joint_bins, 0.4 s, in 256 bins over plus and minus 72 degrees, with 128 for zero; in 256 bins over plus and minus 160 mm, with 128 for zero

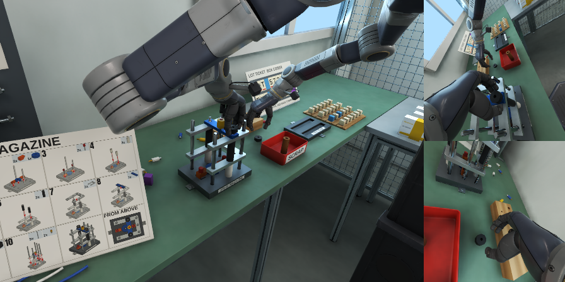R joints 53 50 -101 40 117 -44 -92, 504 -289 62, 0 0 -100, 53 85 0, 43, tips 15 18 124, 24 76 126, 6 76 125, -10 40 66, -21 39 60. L joints 43 51 -108 97 56 -44 -11, 382 -1 202, 0 0 -100, -31 95 0, 36, tips 15 -22 124, 24 -72 125, 7 -72 125, -10 -40 65, -22 -39 57. Torso joints 808. Base. Camera -126 557 608, 62 -58 -52, -66 -75 5

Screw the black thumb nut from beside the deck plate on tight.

128 128 128 128 128 128 128 114 128 128 128 128 128 128 128 128 128 128 128 128 128 128 128 141 94 127 140 58 101 192 69 128 124 128 128 131 128 127 132 128 128 128 128 128 128 129 128 128 128 128
